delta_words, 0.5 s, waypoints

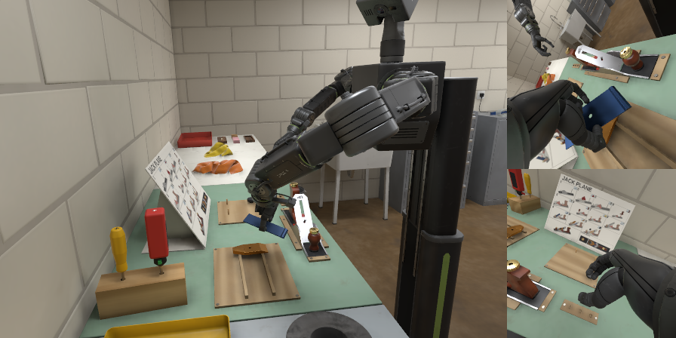R 109 328 1293, 2 93 -37, -100 0 -6, 32, tips 12 17 104, 20 62 105, 5 62 106, -8 34 56, -18 34 49. L 23 404 853, -18 98 7, -31 1 -95, 29, tips 13 -11 92, 13 -67 92, 5 -38 53, -8 -36 47, -18 -35 43. Base. Camera 1357, -1 27 96, 100 3 0

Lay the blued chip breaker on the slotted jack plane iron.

R right 0 open 1t499500500i500500500m500500500r500500500l500500499 L right 58 up 41 away 67 tipaway 9 cw 30 tipleft 10 close 15t501493498i501507498m500500500r500500500l500500501 B500500500
